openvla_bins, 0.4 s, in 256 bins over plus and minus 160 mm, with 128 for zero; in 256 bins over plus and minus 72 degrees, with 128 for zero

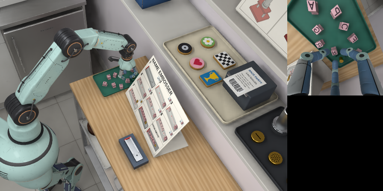R -95 -113 1914, -5 59 81, 64 -60 48, 33, tips 0 -25 147, 21 12 146, -21 12 146. Base. Camera 1544, 5 -59 -81

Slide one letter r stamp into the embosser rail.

132 131 129 128 139 143 60 128 128 128 128 128 128 128 128 128 128 128 128
